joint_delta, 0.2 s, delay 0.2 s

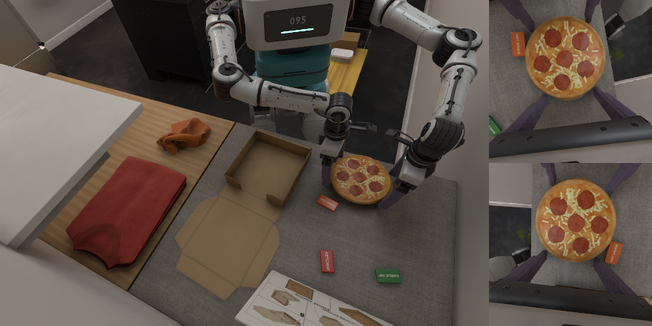R joints 86 -1 -95 71 87 -78 14, 479 86 31, 5 9 -99, 86 -52 0, 116. L joints 84 34 -90 65 93 -85 -90, 569 235 32, -5 -9 -99, -86 52 -1, 116. Torso joints 339. Base. Camera 961 -132 770, -58 -8 -81, 2 99 -11

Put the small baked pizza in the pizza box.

R498481502469502498487500 L499500501516498501516500 B500500500
